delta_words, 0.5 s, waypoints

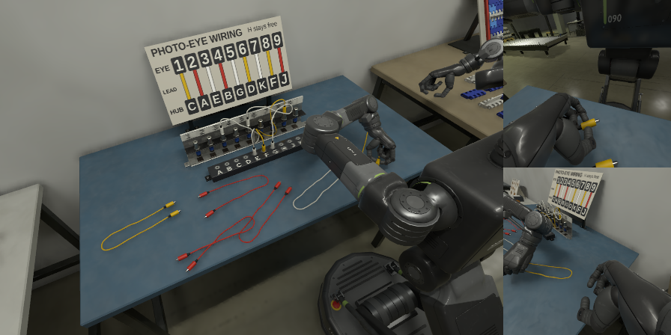R 662 623 903, -29 88 -37, -78 0 62, 9, tips 17 30 107, 18 64 107, 7 44 74, -10 40 66, -21 39 60. L 430 757 680, -20 88 -42, -90 0 43, 2, tips 18 -34 106, 19 -57 107, 6 -44 63, -10 -41 57, -22 -41 52. Base. Camera 785, -4 74 67, 100 6 0

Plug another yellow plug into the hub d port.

R right 0 open 1t500499500i500500500m500500500r500500500l499500500 L right 1 up 13 near 1 tipaway 0 close 2t501492496i501508496m500500500r499499499l500499499 B500500500
